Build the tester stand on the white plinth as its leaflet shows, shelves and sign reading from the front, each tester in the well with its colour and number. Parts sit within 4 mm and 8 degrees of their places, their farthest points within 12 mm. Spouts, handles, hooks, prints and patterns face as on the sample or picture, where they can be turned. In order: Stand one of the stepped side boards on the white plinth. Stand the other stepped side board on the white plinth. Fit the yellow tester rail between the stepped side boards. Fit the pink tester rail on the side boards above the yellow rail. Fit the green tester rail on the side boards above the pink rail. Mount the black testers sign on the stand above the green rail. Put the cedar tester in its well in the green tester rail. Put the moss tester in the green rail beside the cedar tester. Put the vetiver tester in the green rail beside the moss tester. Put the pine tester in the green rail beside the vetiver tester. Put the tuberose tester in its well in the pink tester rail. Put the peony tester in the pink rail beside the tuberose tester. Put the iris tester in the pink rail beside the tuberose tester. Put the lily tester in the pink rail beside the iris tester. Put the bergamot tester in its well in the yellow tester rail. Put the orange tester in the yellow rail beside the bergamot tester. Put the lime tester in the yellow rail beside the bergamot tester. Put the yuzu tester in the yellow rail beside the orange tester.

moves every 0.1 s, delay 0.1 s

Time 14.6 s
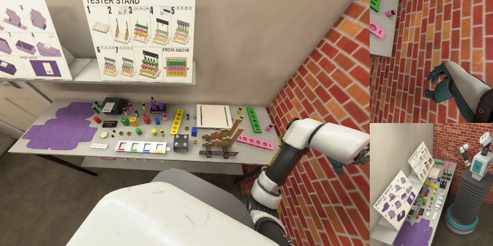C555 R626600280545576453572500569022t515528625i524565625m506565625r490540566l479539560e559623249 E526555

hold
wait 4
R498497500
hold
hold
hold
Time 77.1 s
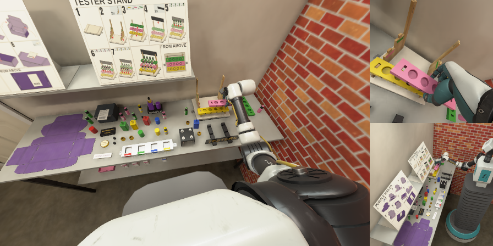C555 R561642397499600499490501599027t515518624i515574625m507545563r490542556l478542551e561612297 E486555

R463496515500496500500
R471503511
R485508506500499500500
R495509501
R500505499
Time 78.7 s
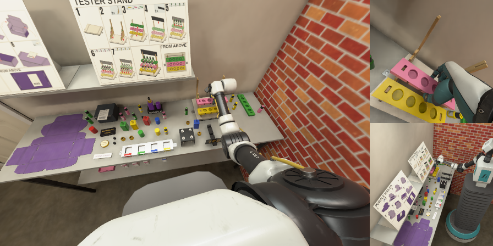C555 R548651406499600499484501599027t515517624i515574625m507545563r490542556l478542551e550610303 E486555

hold
hold
hold
hold
R499498499
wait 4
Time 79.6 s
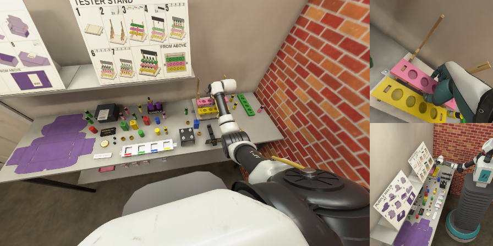C555 R548651406500600499484501599028t515516625i515575625m507545563r490543556l478542551e550610304 E486555

Rt500519496r500501500
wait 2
Rt500513498i501488498
Rt500504500i500496500
Rt500499500i500501500
Rt500497500i500503500
Rt500495500i500506500m500500501r500499500
Rt500494500i500507500m500499505r500500503l500499501
Rt500497500i500505500m500499506r500498506l500498505
Rm500500506r500499504l500499504
R499496499t500501500m500500506r500498506l501499506
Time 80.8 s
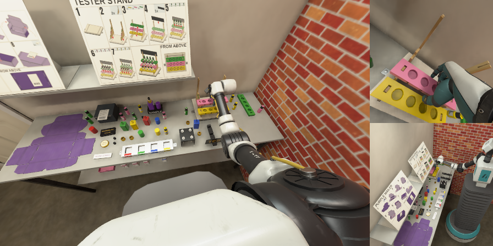C555 R548651406500600499484501599037t515511625i515582625m507544568r490542560l478540553e550610303 E486555

R499492498m500499505r500499505
R500487498m500499504l501499504
R502484498l500500502
R504482498
R505485497
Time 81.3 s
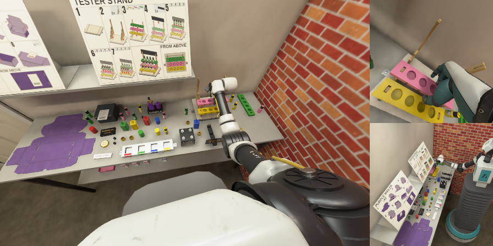C555 R549647406500600499484501599036t515512625i515582625m507543574r490540566l479539559e551610304 E486555

R505490497
R503495498
hold
hold
hold
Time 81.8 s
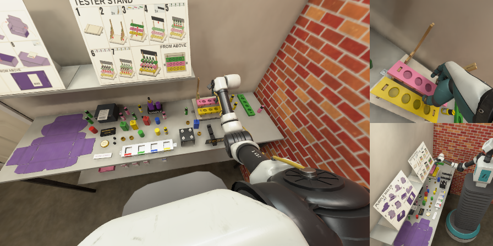C555 R551644405500600499484501599036t515512625i515582625m507543574r490540566l479539559e552609304 E486555

R508497496500501501500t500507500i500493500
R519496493501502501500t500511500i500488500
R534496489501503501500t500511500i500488500
R544496487501503501500t500511500i500492500
R551498486501504501500t500503500i500494500
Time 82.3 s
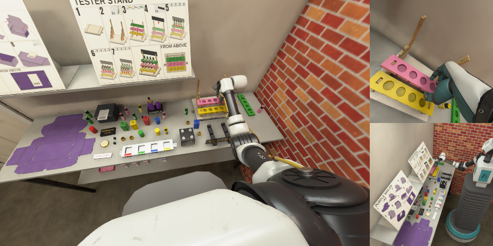C555 R562643402499600500487500599019t515523625i515570626m507543574r490540566l479539559e563610300 E486555

R553501486500504501500t500504500
R553506487500505500500t500502499i500496499
R552510488500505500500t501508498i501492498m500500499r500500499l500500499
R551514487499505499500t500503499i500497499m499500500r499500500l500499500
R550516486499505499500t501505499i501495499m500500499r500500499l500500499
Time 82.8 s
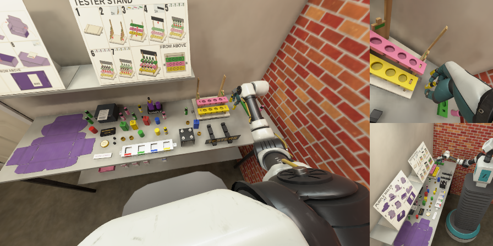C555 R589647396498600500495500600007t515530623i516562624m506543573r490540565l478539559e581606293 E486555

R549518485499506499500t500507498i501493498m500500497r500500497l501500497
R549519485500506499500t500506499i501494499
R547518484500506499500t499495502i499506502m500500502r500500502l500500502
R544518484500506499500m500500502r500500502l500500502
R537515486501505499500m500500502r500500502
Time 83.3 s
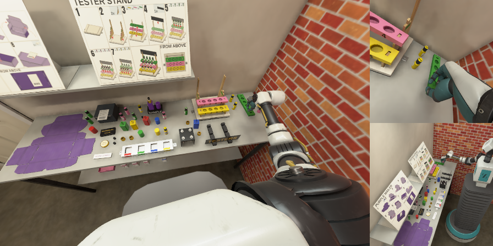C555 R612657389499600499505501600008t515530624i516563625m507543573r490540565l479539559e591602288 E486555

R529511488501504499500m500500501r500500501l500500501
R521507491501503499500
R513504494500502499500
R506501496
hold
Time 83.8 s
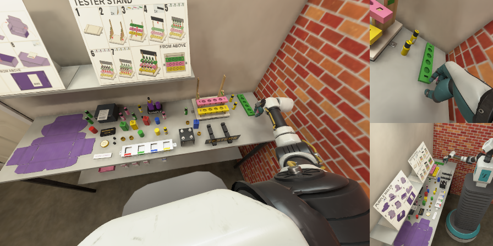C555 R622662385500600500510500600012t515528625i515565626m507543574r490540566l478539559e593601287 E486555

hold
hold
B500498502
B498493507
B496485515
B495477524
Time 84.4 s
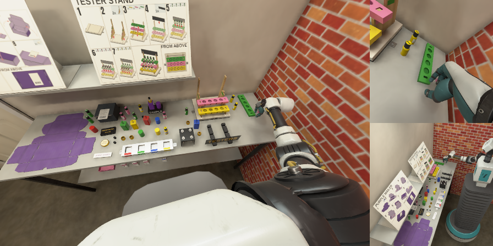C555 R624661385501600500510500600012t515528625i515565626m507543574r490540566l478539560e594601286 E486555

B494470530
B493465534
B492462538
B492461540
B493463538
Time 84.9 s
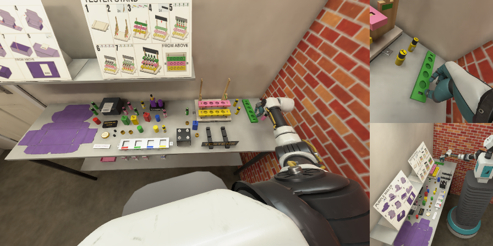C555 R623662385500600500510500600012t515528625i515565626m507543574r490540566l478539560e592601286 E486555

B493465535
B494470530
B495476524
B496483517
B498491509
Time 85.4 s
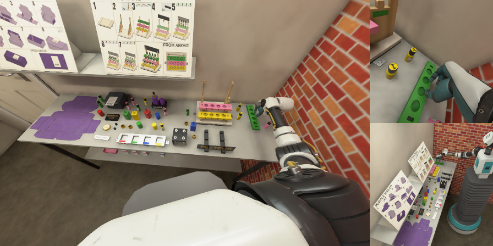C555 R622662385500600500510500600012t515528625i515565626m507543574r490540566l478539560e592601286 E486555

hold
hold
R498498499
hold
hold
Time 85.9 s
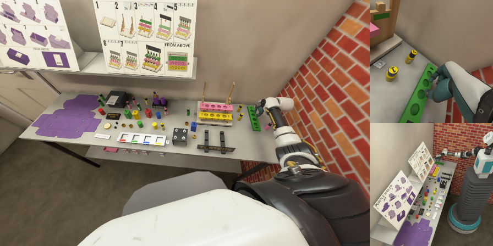C555 R623662385500600500510500600012t515528625i515565626m507543574r490540566l478539560e594601287 E486555

hold
hold
hold
hold
hold
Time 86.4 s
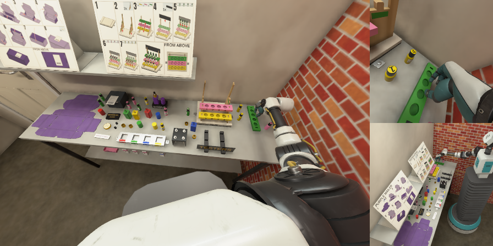C555 R623662385500600500510500600012t515528625i515565626m507543574r490540566l478539560e593601287 E486555

hold
hold
R500500498
R499503498501501500500
R499506498
R498504499500500500500
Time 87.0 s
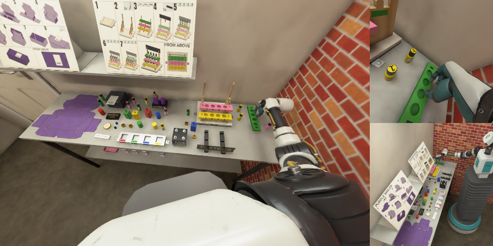C555 R623664385500600500511500599012t515528625i515565626m507543574r490540566l478539560e593601287 E486555

hold
hold
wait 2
R499503498
R499509498
R498513499
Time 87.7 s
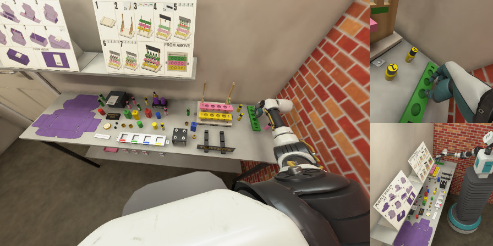C555 R623665385500600500510500599012t515528625i515565626m507543574r490540566l478539560e592601287 E486555

R498513499
R498510499
R498507499
hold
R499502497
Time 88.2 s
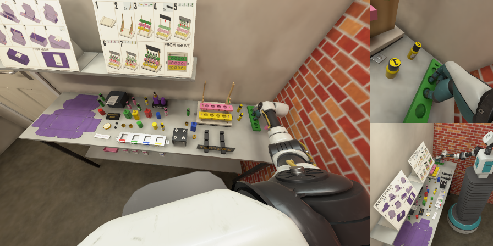C555 R623671386500600500510500599012t515527625i515565626m507543574r490540566l478539560e589602291 E486555

Ri500501500
Rt501501499
hold
R499502498t500506500i500495500
Rt500504500
Rt500504500i500495500
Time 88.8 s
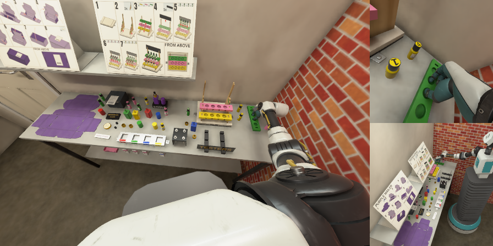C555 R623671386500600501510499599009t515530624i515564626m507543574r490540566l478539560e589602291 E486555

Rt500499500i501493500
Rt500499500i501493500
Ri501492499
Ri501490499
Rt500503500
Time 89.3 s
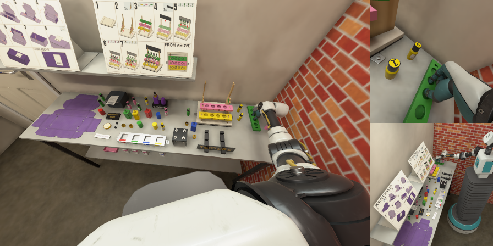C555 R623670386500600501510499599008t515528625i515559627m507543574r490540566l478539560e589602290 E486555

Rt500507498i501491497m500500499r500500499l501500499
Rt501511497i502489495m500500497r500500497l501500497
Rt501511497i502489495
Rt501511497i502488496m500500497r500500497
Rm500500497r500500497l501500498
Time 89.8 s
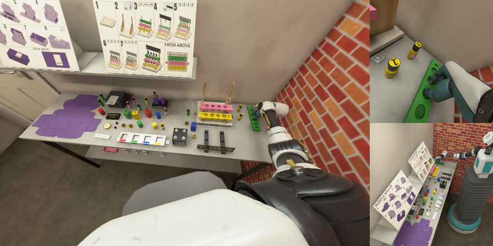C555 R623671386500600501510499599004t515531624i516556626m507543571r490540563l479539557e589602290 E486555

Rm500500497l501500498
Rm500500497r500500497l500500498
R498501497t501511497m500500497r500500497l500500498
R498493496
R497485495499502500500m500500497r500501497l500501498
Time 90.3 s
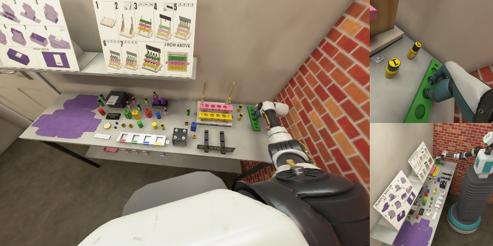C555 R622670385500600500510500599004t515531624i516555626m507543567r491540559l479539554e589603290 E486555

R495479491499508500500
R490481485498516500500
R486488477498522499500m500501498r499501499l500501499
R484493474499526499500
R483498471500528499500
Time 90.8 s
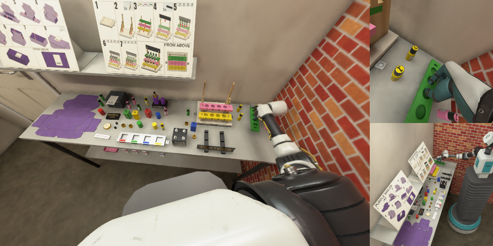C555 R618664377501600498537502593004t515531624i516555626m507544564r490541557l478541552e594606276 E486555

R482501471502528498500m500501499r500502499l500501499
R484504473502525498500
R487504477503521498500
R491504485502514499500
R495505492501508500500
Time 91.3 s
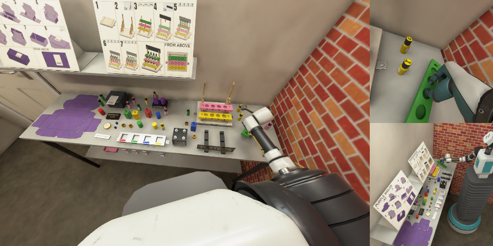C555 R612666366503600501568497573005t515531624i516555626m507545563r490543556l478542551e592611267 E486555

R498503497500503500500
R499501499
hold
hold
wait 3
R499498501
